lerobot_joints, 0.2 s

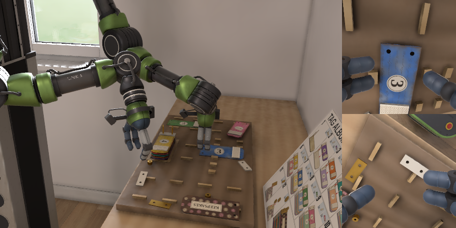R joints -30 -13 114 -39 -92 -103, 382 -132 131, 0 0 -100, -62 79 0, 50, tips 0 -34 131, 12 33 132, -12 33 133. L joints -27 24 53 -49 -104 -63, 541 115 70, 0 26 -97, -1 97 26, 50, tips 0 34 131, 12 -33 132, -12 -33 132. Torso joints 783. Base. Camera 638 -930 583, -19 91 -37, 98 21 1
{"right_j1.pos": -29.5, "right_j2.pos": -13.3, "right_j3.pos": 113.6, "right_j4.pos": -39.4, "right_j5.pos": -92.2, "right_j6.pos": -103.0, "right_grip.pos": 40, "right_thumb_x.pos": 0.0, "right_thumb_y.pos": -34.2, "right_thumb_z.pos": 131.1, "right_index_x.pos": 11.5, "right_index_y.pos": 33.3, "right_index_z.pos": 132.5, "right_middle_x.pos": -11.5, "right_middle_y.pos": 33.0, "right_middle_z.pos": 132.6, "left_j1.pos": -26.7, "left_j2.pos": 24.3, "left_j3.pos": 53.1, "left_j4.pos": -48.6, "left_j5.pos": -103.8, "left_j6.pos": -63.4, "left_grip.pos": 40, "left_thumb_x.pos": 0.0, "left_thumb_y.pos": 34.0, "left_thumb_z.pos": 131.0, "left_index_x.pos": 11.5, "left_index_y.pos": -33.3, "left_index_z.pos": 132.4, "left_middle_x.pos": -11.5, "left_middle_y.pos": -33.4, "left_middle_z.pos": 132.4, "t1.pos": 783.5, "forward.pos": 0.0, "left.pos": 0.0, "turn_left.pos": 0.0}

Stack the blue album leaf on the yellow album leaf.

{"right_j1.pos": -29.5, "right_j2.pos": -13.3, "right_j3.pos": 113.5, "right_j4.pos": -39.6, "right_j5.pos": -92.2, "right_j6.pos": -102.9, "right_grip.pos": 40, "right_thumb_x.pos": 0.0, "right_thumb_y.pos": -34.0, "right_thumb_z.pos": 131.2, "right_index_x.pos": 11.5, "right_index_y.pos": 33.5, "right_index_z.pos": 132.9, "right_middle_x.pos": -11.5, "right_middle_y.pos": 33.1, "right_middle_z.pos": 132.6, "left_j1.pos": -26.9, "left_j2.pos": 25.0, "left_j3.pos": 51.8, "left_j4.pos": -48.1, "left_j5.pos": -103.5, "left_j6.pos": -62.5, "left_grip.pos": 40, "left_thumb_x.pos": 0.0, "left_thumb_y.pos": 34.4, "left_thumb_z.pos": 131.6, "left_index_x.pos": 11.5, "left_index_y.pos": -33.9, "left_index_z.pos": 133.0, "left_middle_x.pos": -11.5, "left_middle_y.pos": -34.1, "left_middle_z.pos": 132.9, "t1.pos": 783.4, "forward.pos": 0.2, "left.pos": 0.2, "turn_left.pos": 0.0}
